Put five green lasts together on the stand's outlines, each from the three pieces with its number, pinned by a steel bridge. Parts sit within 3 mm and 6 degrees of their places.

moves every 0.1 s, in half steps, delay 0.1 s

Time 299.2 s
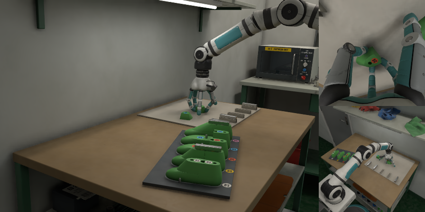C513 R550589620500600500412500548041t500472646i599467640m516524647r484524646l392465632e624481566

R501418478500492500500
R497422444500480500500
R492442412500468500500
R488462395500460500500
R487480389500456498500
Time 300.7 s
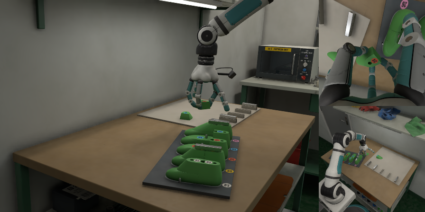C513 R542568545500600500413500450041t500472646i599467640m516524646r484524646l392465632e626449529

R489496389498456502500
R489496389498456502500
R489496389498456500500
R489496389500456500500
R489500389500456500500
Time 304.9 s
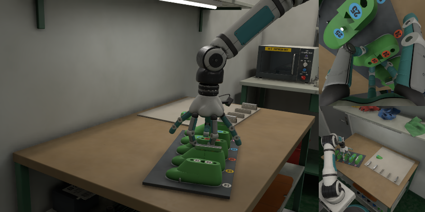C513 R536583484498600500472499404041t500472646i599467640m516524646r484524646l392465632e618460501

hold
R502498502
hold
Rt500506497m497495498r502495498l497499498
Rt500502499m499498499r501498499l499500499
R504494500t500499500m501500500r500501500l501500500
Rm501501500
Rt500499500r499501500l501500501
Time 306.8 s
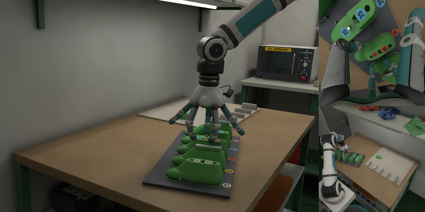C513 R535574486498600499471499404070t500456647i607465634m525535647r475535646l387463629e621456502

R499464591500534500500i504499496
R497482611500544498500i503499497
R497492613500548498500
R499498609500550500500
R499500609500552500500
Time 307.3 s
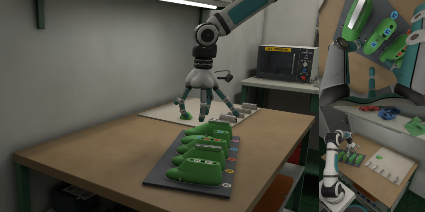C513 R534567512499600500439499421075t500454647i612464630m527537647r473537646l387463629e623451513

R499500609500552500500
R497502611500550500500
R497502611500550500500
R499500611500552498500
R499500609502552498500
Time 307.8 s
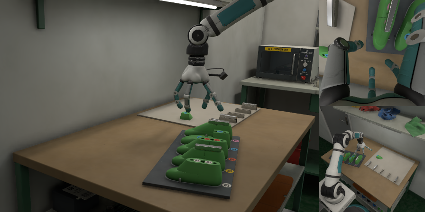C513 R532568542499600499408499460075t500454647i612464630m527537647r473537646l387463629e621454527

R499502609502550500500
R497504609500550500500
R499504609500550500500
R498512607502550500500
R498524603502548500500
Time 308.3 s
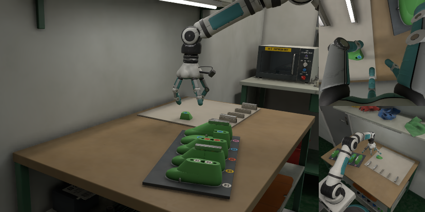C513 R531569573500600499400500509075t500454647i612464630m527537647r473537646l387463629e619463541

R500538583500538500500
R501546558500526502500
R502540534502514502500
R502530514502506502500
R502516504
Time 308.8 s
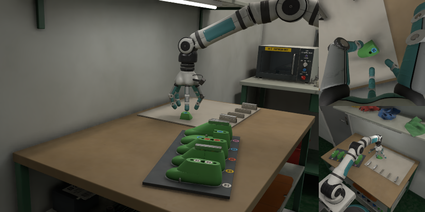C513 R530580590500600500406500535075t500454647i612464630m527537647r473537646l387463629e616478551

hold
hold
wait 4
R504506498t500504500m498497500r502498500
R507516495500498500500t500505500m497496500r502496500
R507524495t500505500m497496500r502496500
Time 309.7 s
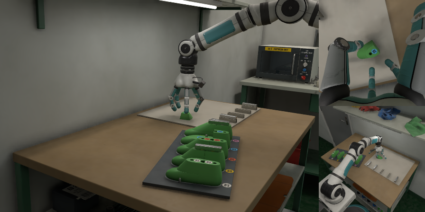C513 R530582590500600500407500536074t500455647i612464630m527537647r474537646l387463629e616479551

R504528498t500505500m497496500r502496500
R502526500t500505500m497496500r503497500
R502520502t500505500m497496500r503497500
R502508502t500505500m497496500r503497500
Rt500505500m497496500r502497500
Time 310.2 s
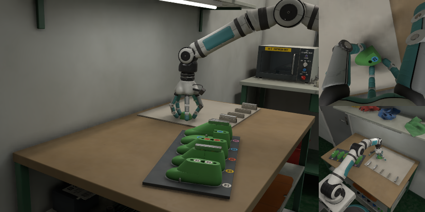C513 R530589590500600500406500535059t500463647i612464630m522531647r478531646l387463629e615483551

Rt500505500m497496500r502497500
R504498500t500505500m497496500r502497500
Rt500505500m497496500r502497500
Rt500499500m497495500r502497500
Rt500499500m500499500r502497501
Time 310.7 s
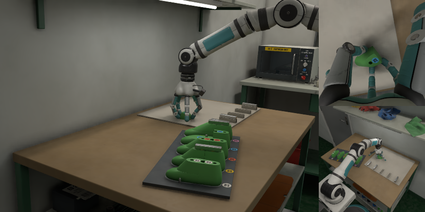C513 R531590590500600500406500535047t500470647i612464630m518526647r481527646l387463629e615483551

Rr502496500
Rr503496500
Rt500504499m497496499r501498499
Rt500507497i497501503m495493497r502496498l502501502
Rt500510496i494502505m494492497r504494497l506502505
Ri502500498l507502506
Ri502499498r504494497
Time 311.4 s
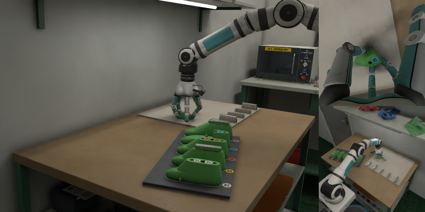C513 R530590590500600500406500535043t500470646i609465633m517524647r483524646l391465633e615483551

Ri502499498m496493497
Ri502499498
Rr502494498
Rm497493497
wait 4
R502482500
R502464500
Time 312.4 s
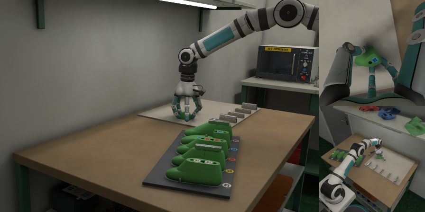C513 R531590590500600500406500535043t500470646i613463629m517524647r483524646l395465636e615483551

R503440494500496500500
R506422483500488500500
R507422455500472500500
R512438428500454500500
R514460412500446500500
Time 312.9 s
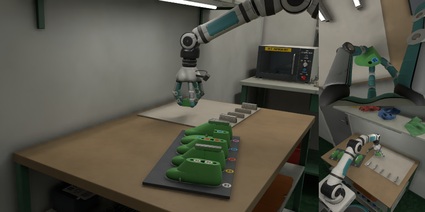C513 R531573582500600500402500519042t500470646i613463629m516524647r483524646l395465636e618471548

R513474406500444498500
R515486402500444498500
R515492402498444500500
R515494402498444500500
R513494402500444500500
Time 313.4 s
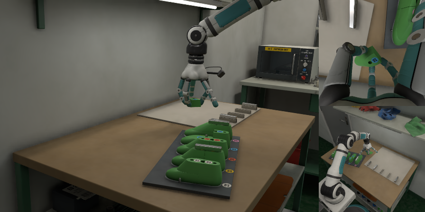C513 R535568556500600500406500466042t500470646i613463629m516524647r483524646l395465636e622457535

R515496402500444500500
R515496402500444500500
R515494404500444500500
R515496404500444498500
R513500404498446498500
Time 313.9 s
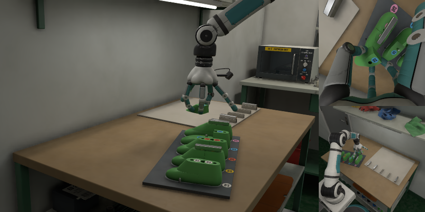C513 R538567528500600501438501422042t500470646i613463629m516524647r483524646l395465636e624450522

R513506408498448500500
R513514422500460500500
R511520438500474500500
R508524463498486500500
R504522485
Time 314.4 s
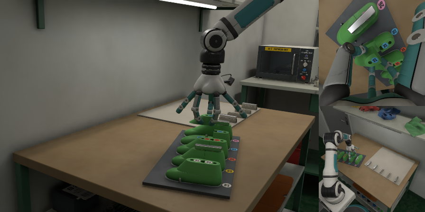C513 R541571506500600501471501404042t500470646i613463629m516524647r483524646l395465636e625449512

R504510498
R502500500
hold
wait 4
R504500502500500502500
R504506500
